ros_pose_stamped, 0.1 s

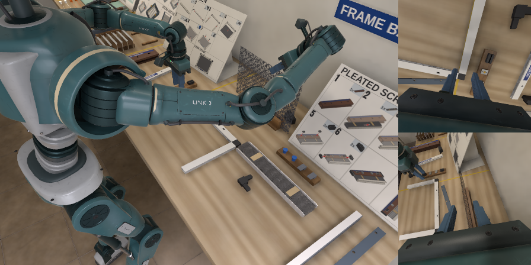R 621 -287 1077, 16 65 -74, 98 -22 2, 40. L 462 32 934, 0 0 -100, 22 97 0, 33. Base. Camera -141 -665 1577, 51 50 -70, 70 -71 1
right_pose: {position: {x: 0.6214, y: -0.2867, z: 1.0765}, orientation: {x: -0.726, y: -0.587, z: -0.283, w: 0.218}}
right_gripper: {position: 0.0396}
left_pose: {position: {x: 0.4618, y: 0.0317, z: 0.9339}, orientation: {x: 0.112, y: 0.994, z: 0.000, w: 0.002}}
left_gripper: {position: 0.0335}
base: {forward: 0.0000, left: 0.0000, turn_left: 0.000}

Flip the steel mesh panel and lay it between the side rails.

right_pose: {position: {x: 0.6214, y: -0.2866, z: 1.0616}, orientation: {x: -0.726, y: -0.589, z: -0.284, w: 0.214}}
base: {forward: 0.0000, left: 0.0001, turn_left: 0.000}
